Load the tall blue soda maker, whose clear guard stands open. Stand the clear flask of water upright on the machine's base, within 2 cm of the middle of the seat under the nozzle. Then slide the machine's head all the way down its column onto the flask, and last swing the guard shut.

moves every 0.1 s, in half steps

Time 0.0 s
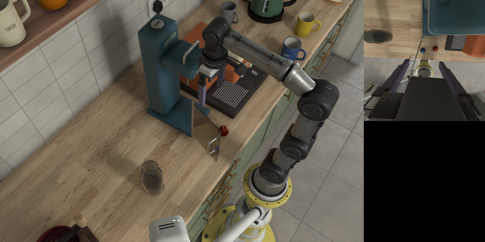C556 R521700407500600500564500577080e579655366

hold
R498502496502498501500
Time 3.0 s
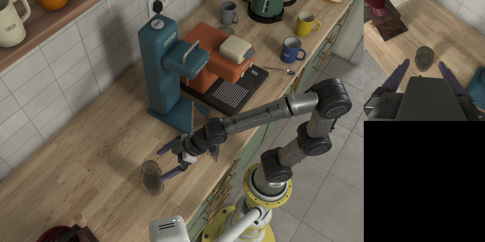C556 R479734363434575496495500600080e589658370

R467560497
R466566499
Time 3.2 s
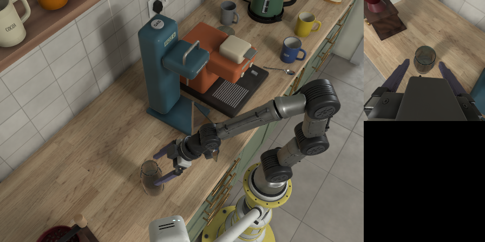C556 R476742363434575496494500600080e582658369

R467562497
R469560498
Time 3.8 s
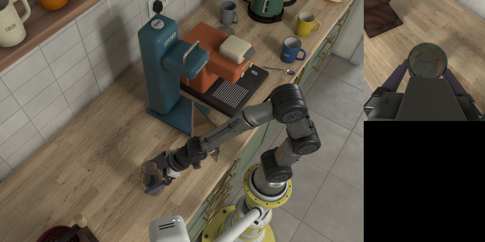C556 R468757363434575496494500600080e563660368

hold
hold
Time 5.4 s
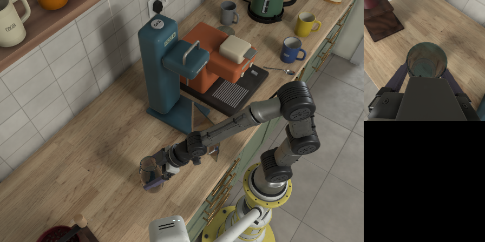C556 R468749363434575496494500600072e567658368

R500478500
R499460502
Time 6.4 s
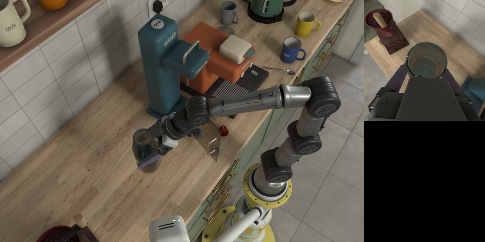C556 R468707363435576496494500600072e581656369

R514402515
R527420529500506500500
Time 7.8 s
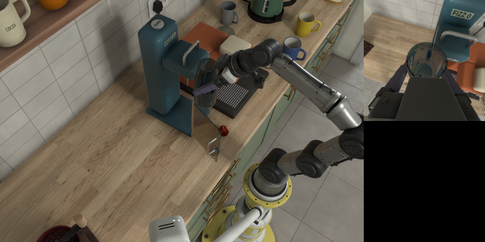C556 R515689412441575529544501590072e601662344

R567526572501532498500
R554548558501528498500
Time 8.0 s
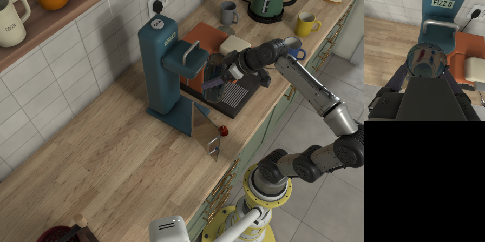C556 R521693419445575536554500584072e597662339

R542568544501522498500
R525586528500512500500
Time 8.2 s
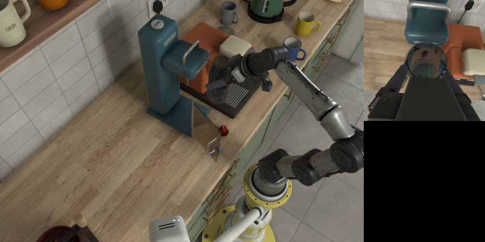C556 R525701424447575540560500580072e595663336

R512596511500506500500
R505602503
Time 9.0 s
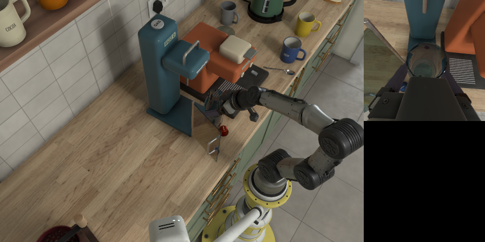C556 R522743427448575540561500579072e590663345

R451544530500496500500
R443526532500496500500
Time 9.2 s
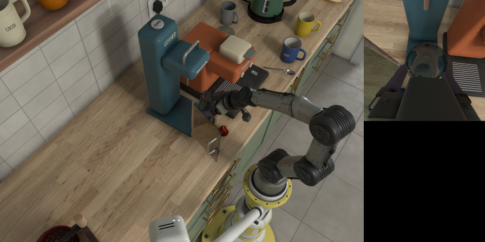C556 R517748430447576539560500580072e586662353

R438512536
R435502537500498500500
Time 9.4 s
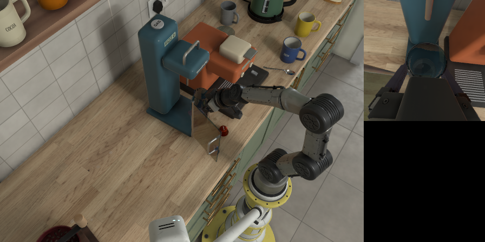C556 R510749434447576539559500581072e582661361

R439498535
R452496528e463490546
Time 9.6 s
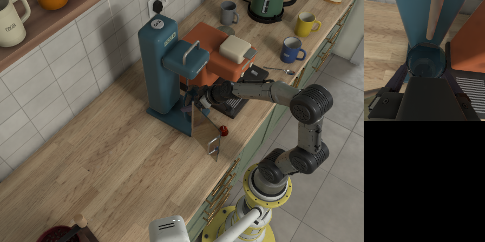C556 R504749438447576539559500581072e577660367

R466498520
R478504511
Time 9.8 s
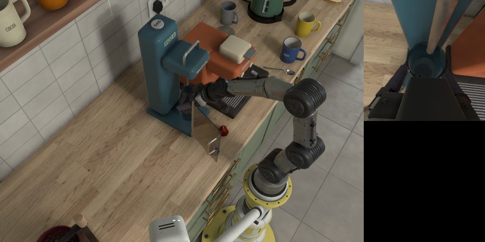C556 R500749440447576538559500581072e573659371

R489508507
R496512502
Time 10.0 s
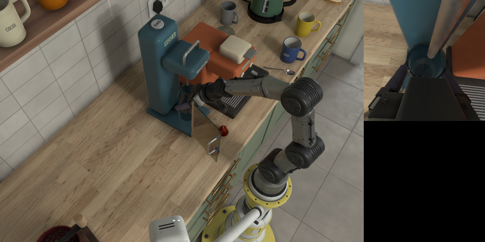C556 R499751440447576539559500581072e572660373

R500510500
R500506500500498500500
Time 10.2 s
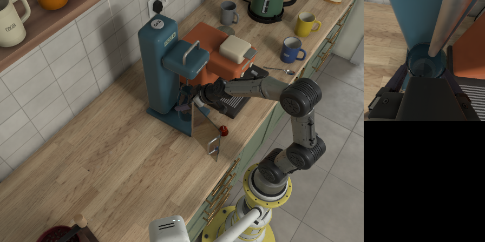C556 R499752440447575539559500581072e572660373

hold
hold
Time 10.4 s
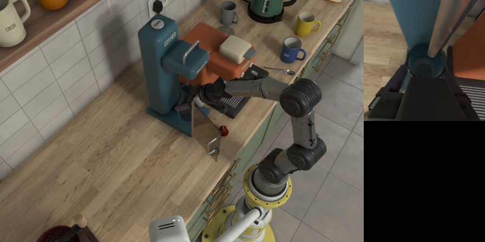C556 R499752440446575538558500581072e572661373

R503504499500500500510
hold
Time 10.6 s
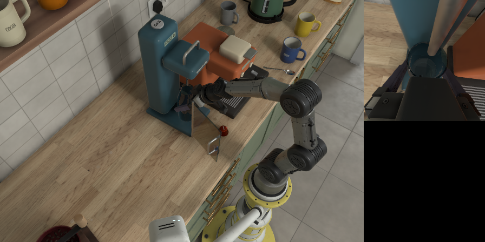C556 R499752440446575538558500581080e572661373

R500502500
hold
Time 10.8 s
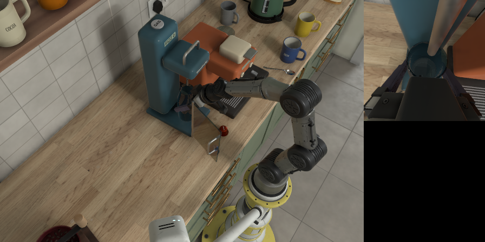C556 R499752440446575538558500581080e572661373

R501500498
R511496493
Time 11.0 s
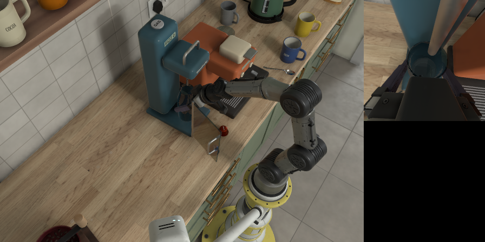C556 R500752440446575538558500581080e572661373

R522490485
R541480473
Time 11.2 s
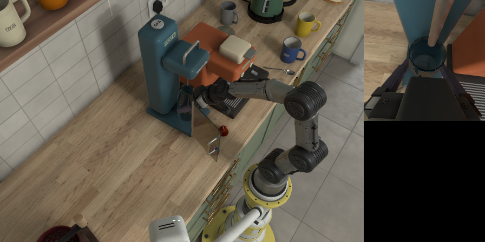C556 R503750438446575538558500581080e574661370

R554468462
R558450459502500504500
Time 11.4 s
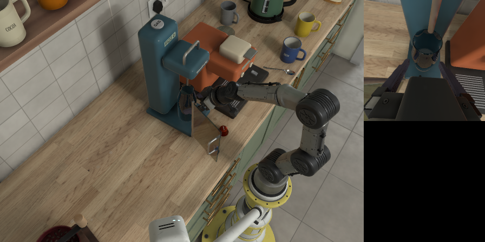C556 R509746433446575538558500581080e580660364

R554432462505500507500
R545414468507502508500
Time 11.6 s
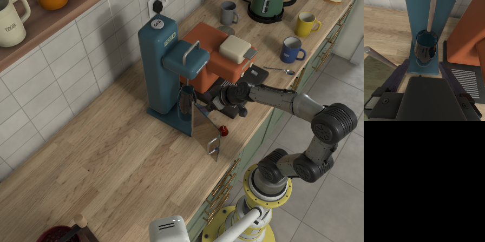C556 R515738429443572540558500581080e587660353

R537402475507502511460
R529392482509502512460
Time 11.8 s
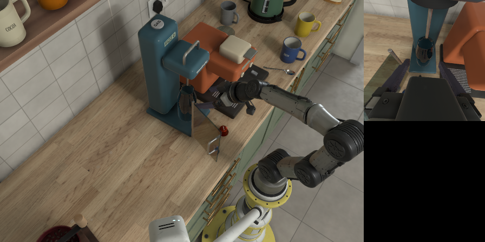C556 R519727427441568543559500581072e592662343

R519388488509504512460
R510386494507508511460
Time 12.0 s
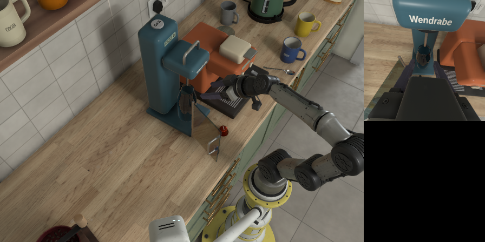C556 R520714425439564547561500580043e596665336

R504384500507508511460
R501384503508508509464
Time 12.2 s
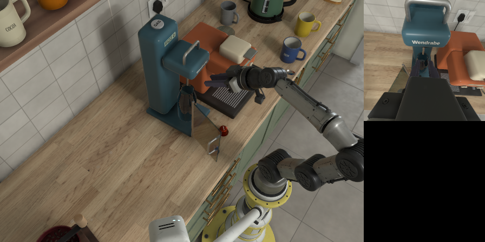C556 R521701426438560550563500578014e598666332

R498386503508510509500
R493386508508510509500
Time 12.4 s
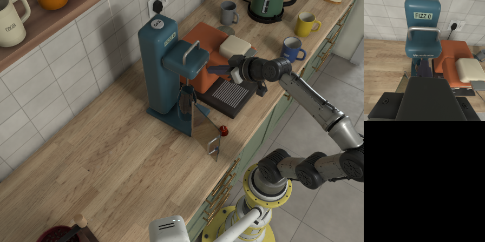C556 R521689426438556555566500575000e600666332

R485392514508508509500
R464416528507506508500
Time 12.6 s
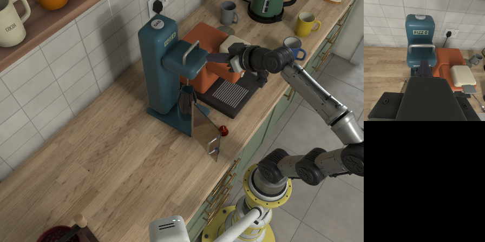C556 R518677428438552558568500573000e601665335

R445444540503504506500
R431474548502502504500
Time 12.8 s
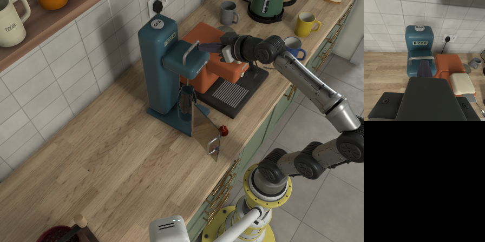C556 R512672433438551559569500572000e599662342

R430498550
R447508537
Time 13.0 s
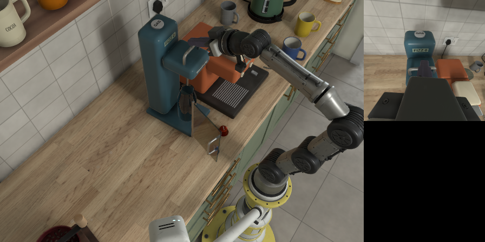C556 R504673438438551560569500572000e595659350

R468506521
R485504510
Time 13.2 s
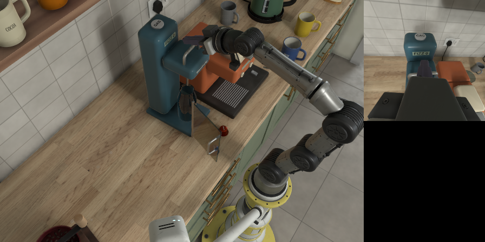C556 R502673440438551560569500572000e592658353

R495502504
hold
hold
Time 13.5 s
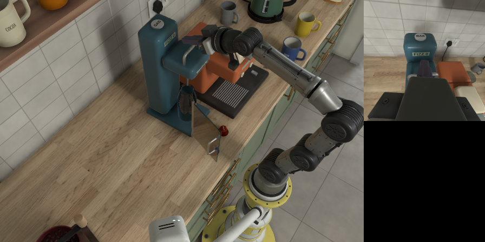C556 R502673440438550560569500572000e592658353

R500510500
R500522500
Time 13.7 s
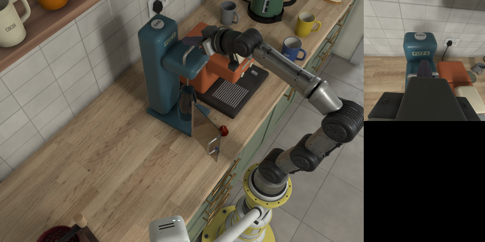C556 R501675440438550560569500572000e592658353

R500534500
R501544498
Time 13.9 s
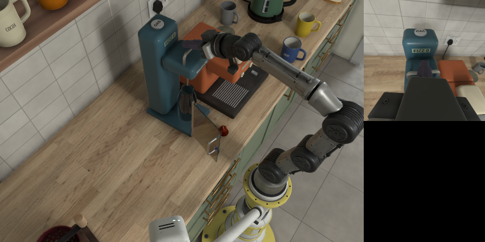C556 R501678440437549560569500572000e592658353

R501558498
R501582498
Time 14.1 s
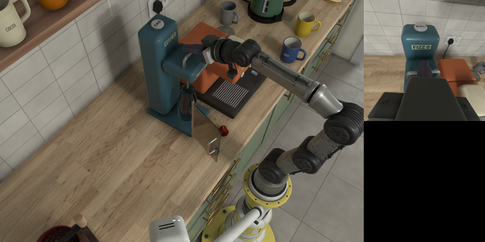C556 R501684440437549561569500572000e593659352

R501590498
R501590498
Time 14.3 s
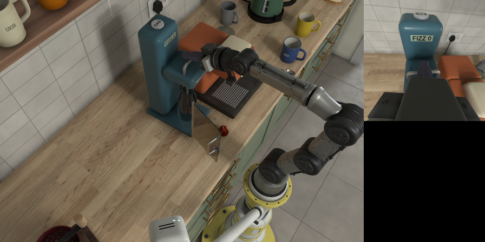C556 R501692440437548561569500572000e593659352

R501588498
R501582498
